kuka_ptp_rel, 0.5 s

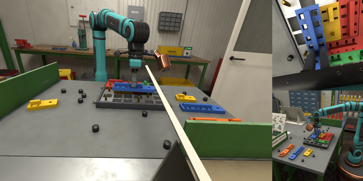R joints -7 -4 105 0 79 -61, 607 68 90, 0 0 -100, -93 37 0, 11. Camera 1130 -166 303, -83 40 -39, 40 91 7

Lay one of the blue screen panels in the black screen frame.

PTP_REL {A1 -0.04, A2 0.30, A3 1.37, A4 0.00, A5 -1.67, A6 0.04}
GRIP(0.4)
